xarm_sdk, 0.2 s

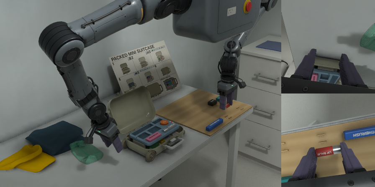R 123 -313 83, 0 0 -100, -2 100 0, 51. L 208 328 117, 1 -37 -93, 100 3 0, 50. Base. Camera -732 1076 877, 66 -63 -41, -70 -71 -4
right.set_servo_cartesian([122.5, -312.7, 83.0, 179.7, 0.0, -178.8])
right.set_gripper_position(462)
left.set_servo_cartesian([207.9, 327.9, 116.8, -179.8, 21.9, 92.0])
left.set_gripper_position(455)
base.move(0.0, 0.0, 0.0)

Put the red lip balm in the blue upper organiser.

right.set_servo_cartesian([145.9, -260.1, 94.6, 180.0, -0.4, -178.7])
right.set_gripper_position(407)
left.set_servo_cartesian([208.3, 328.8, 117.1, -179.8, 21.8, 92.0])
base.move(-0.1, 0.0, 0.0)
